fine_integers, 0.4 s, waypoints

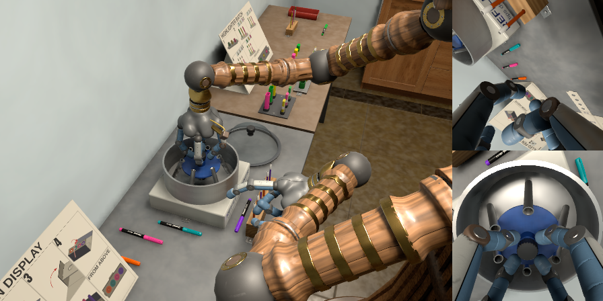R 651 -286 974, 1 -1 -100, 100 7 1, 38, tips 0 -29 179, 29 0 179, 0 29 178, -28 0 178. L 453 -40 999, 70 -3 -71, -71 2 -70, 47, tips 0 -31 133, 17 0 179, 0 -97 179, -17 0 179. Base. Camera 454 676 1829, 9 -75 -65, -99 -14 2
65141,-28616,97356,21316,22899,-29,3800,0,-2876,17881,2902,7,17870,-47,2885,17837,-2833,-8,17850,45297,-3995,99948,-17376,17988,-7420,4683,0,-3054,13301,1740,-4,17871,-12,-9698,17889,-1723,-7,17888,0,0,0

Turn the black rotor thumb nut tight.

65160,-28687,97400,10014,29710,-36,3817,0,-2821,17836,2877,16,17875,-47,2844,17825,-2931,-8,17849,45296,-3980,99956,-17377,17985,-7419,4690,0,-3093,13304,1775,-4,17857,-13,-9679,17868,-1766,-7,17891,-4,-10,1
